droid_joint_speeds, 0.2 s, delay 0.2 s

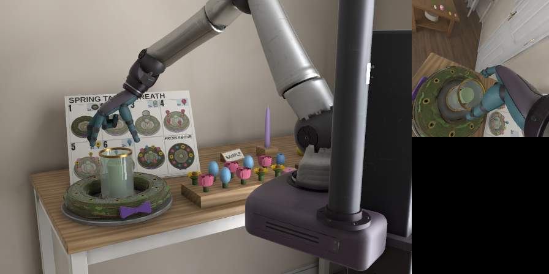R joints 6 33 10 85 35 44 -76, 616 106 984, 0 0 -100, 58 82 0, 96, tips 15 -12 123, 24 106 124, 6 106 126, -10 40 65, -21 39 60. Torso joints 647. Base. Camera -348 844 1273, 64 -74 -23, -76 -65 -1

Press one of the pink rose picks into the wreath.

[0.29, -0.46, 0.00, 0.63, 0.17, -0.12, -0.16, 0.28, 0.000, 0.009, -0.001, 0.000, -0.014, -0.003, 0.000, -0.031, 0.000, 0.000, 0.000, 0.000, 0.000, 0.000, 0.000, -0.002, 0.000, 0.000, 0.00]
